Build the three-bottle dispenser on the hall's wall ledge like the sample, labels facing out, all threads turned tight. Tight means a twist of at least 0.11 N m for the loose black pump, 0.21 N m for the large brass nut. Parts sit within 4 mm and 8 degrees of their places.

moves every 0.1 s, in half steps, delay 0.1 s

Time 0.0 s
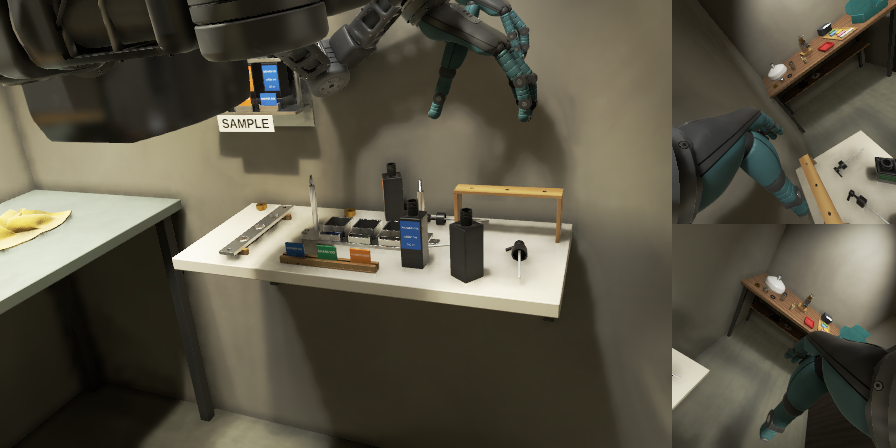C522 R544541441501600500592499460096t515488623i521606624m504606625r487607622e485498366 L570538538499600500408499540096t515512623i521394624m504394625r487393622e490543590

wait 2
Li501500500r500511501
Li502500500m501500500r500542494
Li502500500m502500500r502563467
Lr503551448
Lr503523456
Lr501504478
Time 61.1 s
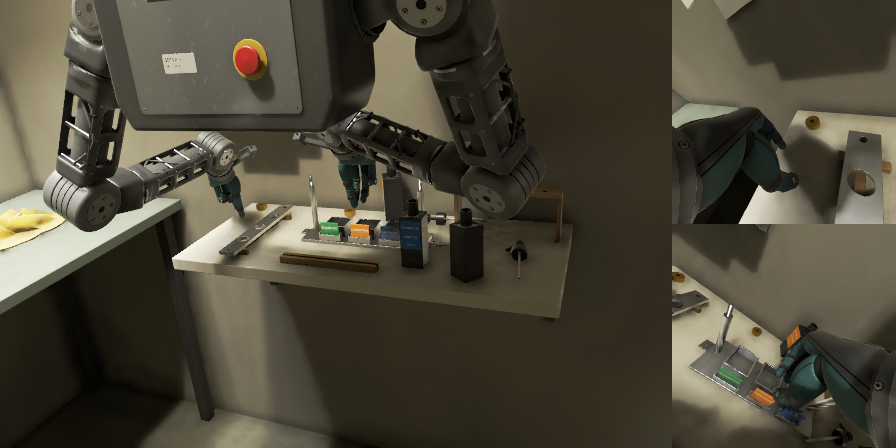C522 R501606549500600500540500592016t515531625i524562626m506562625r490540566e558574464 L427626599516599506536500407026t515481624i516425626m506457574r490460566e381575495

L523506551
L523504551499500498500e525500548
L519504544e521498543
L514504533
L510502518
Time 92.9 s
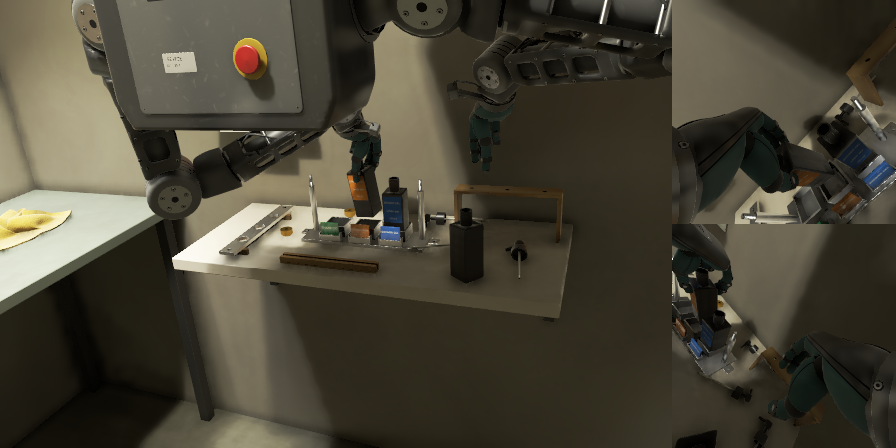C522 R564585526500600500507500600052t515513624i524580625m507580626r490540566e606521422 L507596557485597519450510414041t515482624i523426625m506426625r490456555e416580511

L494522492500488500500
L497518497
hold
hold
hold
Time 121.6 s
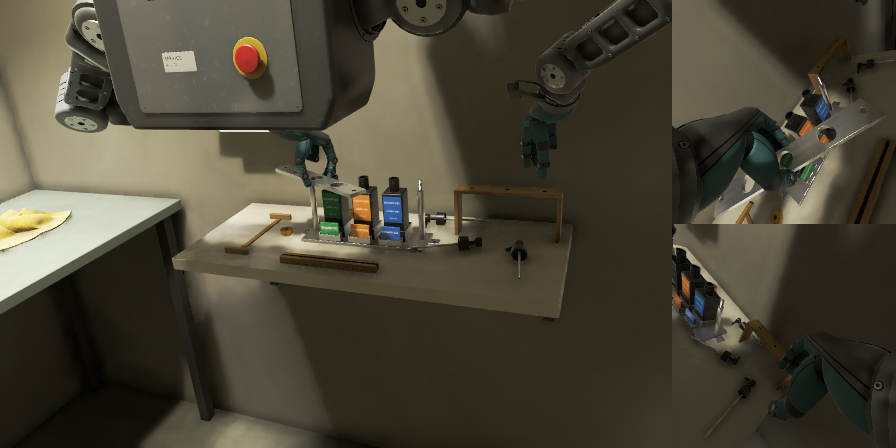C522 R584584507500600500507500600052t515513624i524580625m507580626r490540566e603491406 L483594550501600500422500437034t514478624i523429625m506429625r489457556e372543544

L563460520500464500500
L562462521500464500500
L559472520500464500500
L556488519500466500500
L543522514502476499500
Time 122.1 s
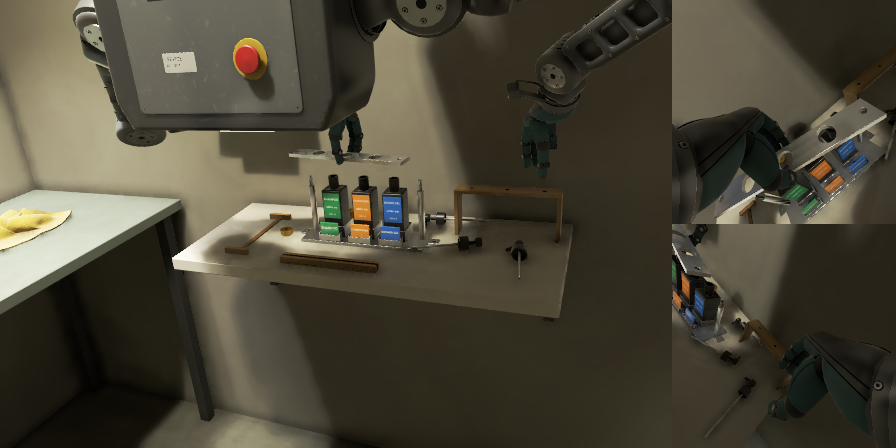C522 R584584507500600500507500600052t515513624i524580625m507580626r490540566e603491406 L500585555500600500447500415034t514478624i523429625m506429625r489457556e397553549

L526552508502486499500
L508558503500494500500
L503544501500498500500
L501524502
hold
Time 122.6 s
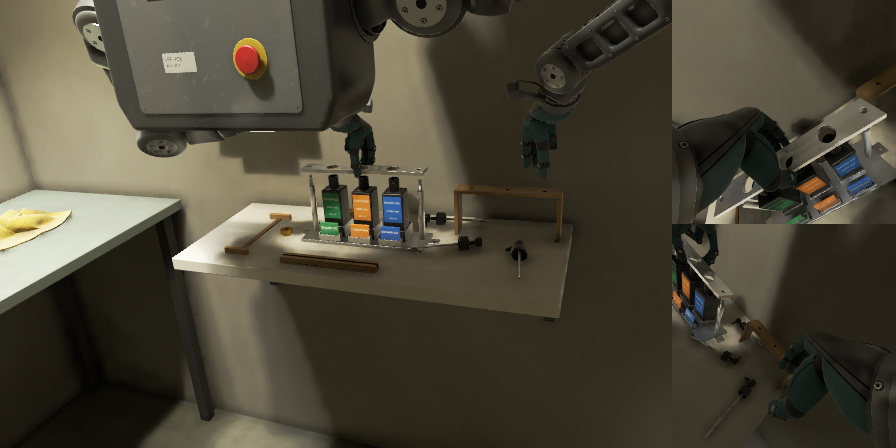C522 R584584507500600500507500600052t515513624i524580625m507580626r490540566e603491406 L507595557500600500459500409034t514478624i523429625m506429625r489457556e405559546

hold
hold
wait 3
L500500500
L500504500499498503500e506496504
L500508500
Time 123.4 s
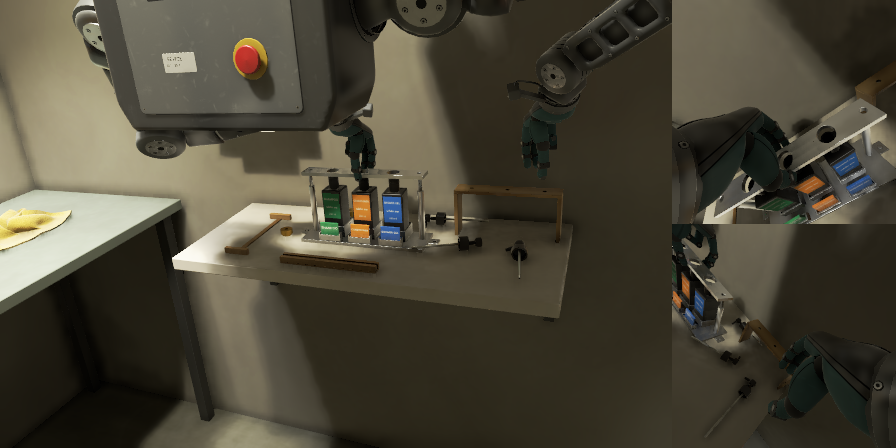C522 R584584507500600500507500600052t515513624i524580625m507580626r490540566e603491406 L507596557500600500459500409034t514478624i523429625m506429625r489457556e405559546

L503508501501498502500
L500510500
L500510500
L498510501
L500510500
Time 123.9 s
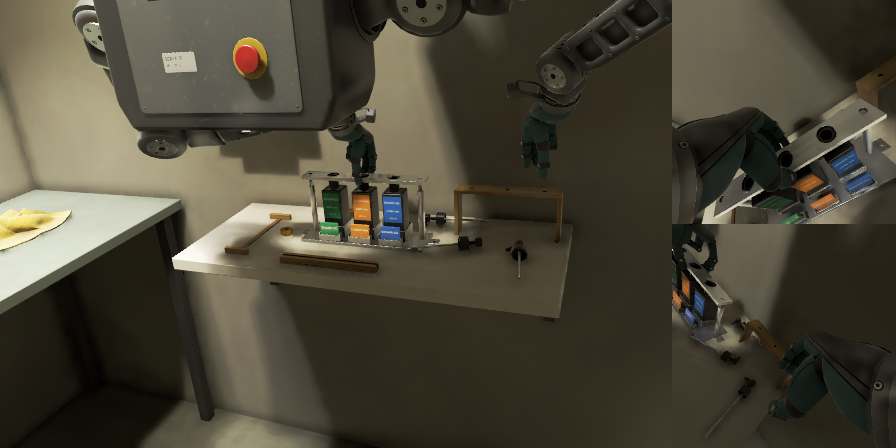C522 R584584507500600500507500600052t515513624i524580625m507580626r490540566e603491406 L507599557499600500460500408034t514478624i523429625m506429625r489457556e406559546

L500510500t504467488
L500508500
L500508500
L500510500
L500510500
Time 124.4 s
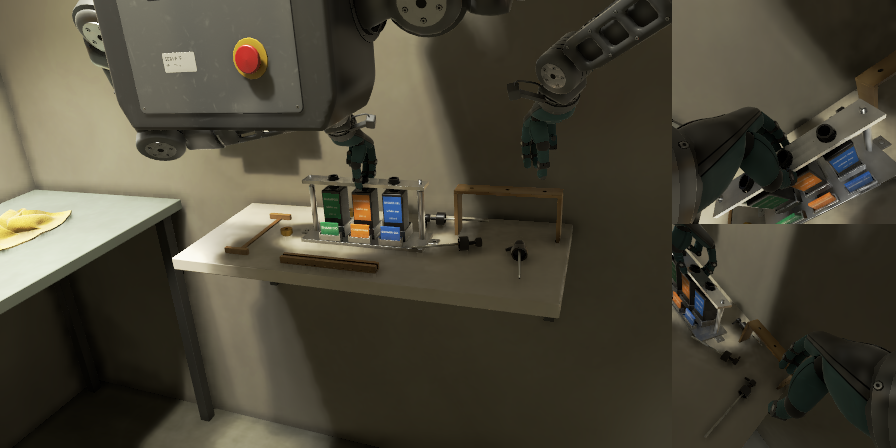C522 R584584507500600500507500600052t515513624i524580625m507580626r490540566e603491406 L507602557499600500460500408034t515478624i523429625m506429625r489457556e406560545

L500510500
L500510500
hold
L500500500500500500500
L499498498
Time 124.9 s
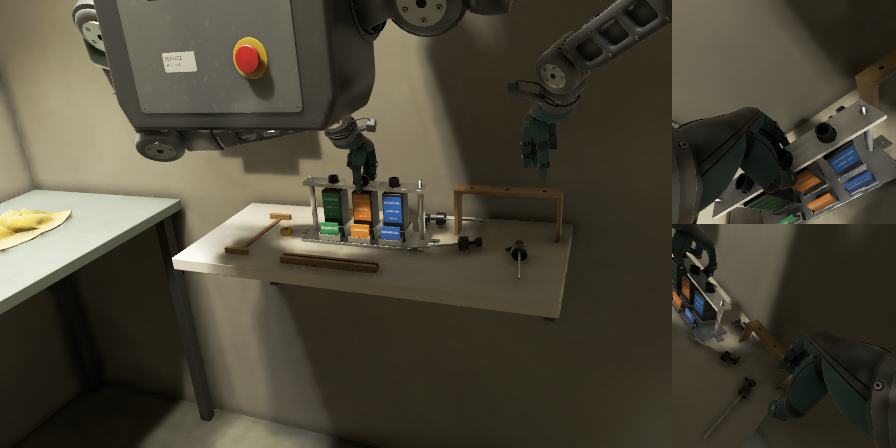C522 R584584507500600500507500600052t515513624i524580625m507580626r490540566e603491406 L507603557499600501460500408034t515479624i523430625m506430624r489457556e406560545

hold
L500500500
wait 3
L499502498498500501500
L499504498496500502500
L499508498
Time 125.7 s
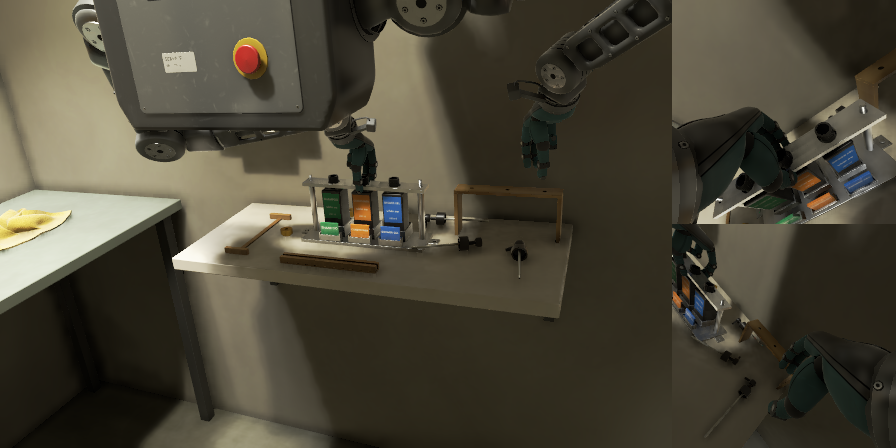C522 R584584507500600500507500600052t515513624i524580625m507580626r490540566e603491406 L507603557499600501460500408034t515479624i523430625m506430625r489457556e406560545

hold
hold
L500500500500500500500
hold
L500500500
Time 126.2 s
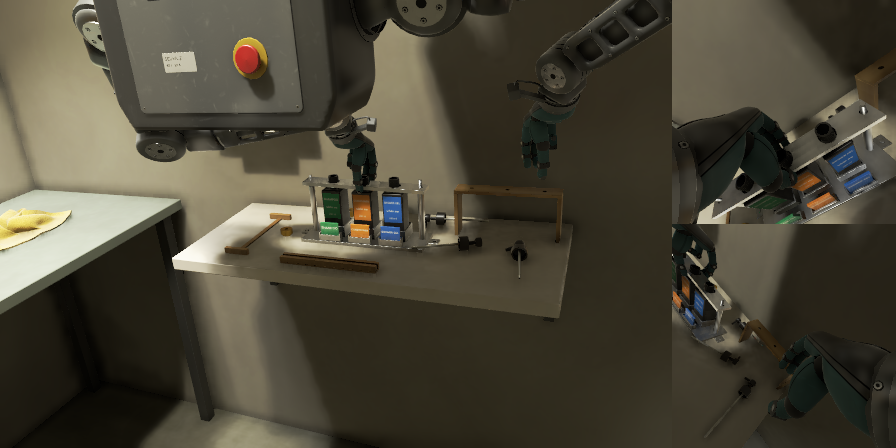C522 R584584507500600500507500600052t515513624i524580625m507580626r490540566e603491406 L507603557499600500460500408034t515479624i523430625m506430624r489457556e406560545

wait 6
Lt503477494i499511497m500510497
Lt501494499i500503499m500503499
Lt500501500i500498500m500499500
Lt500503500i500496500m500497500
Lt500506499i500494500m500494500r500501501
Lt500505500i500494501m500493501r500502505
Lt500502500i500497500m500493501r501503506
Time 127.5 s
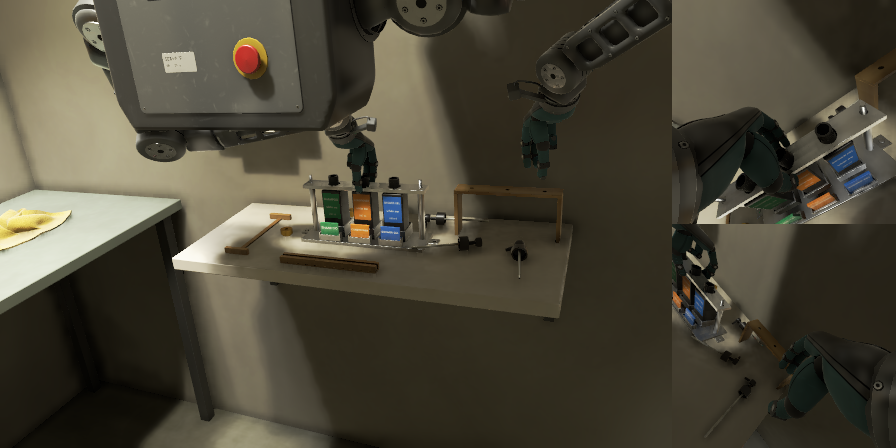C522 R584584507500600500507500600052t515513624i524580625m507580626r490540566e603491406 L507603557499600500460500408044t515484624i524424625m506425624r489457556e406560545

Lm500499500r501502507
Lt500498500m500501500r500501505
Lr500500504
hold
hold
L499484498
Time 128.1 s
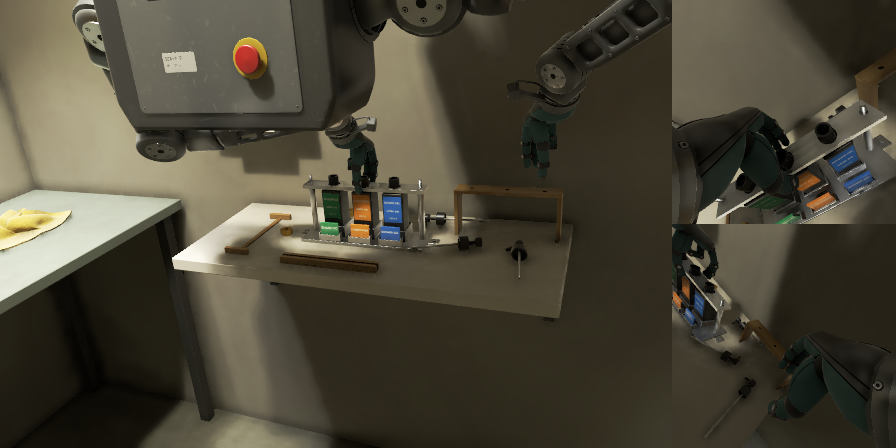C522 R584584507500600500507500600052t515513624i524580625m507580626r490540566e603491406 L507603557499600500460499408046t515484624i523423625m506422625r490460565e406560545

L493466499498502501500
L475448507498504501500t500495500i500502500m500502500
L453442516500508500500t500498500
L426460526500514500500t501494500i500503500m500503500
L405484533500520500500t500501500i500499500m500501500e383446503
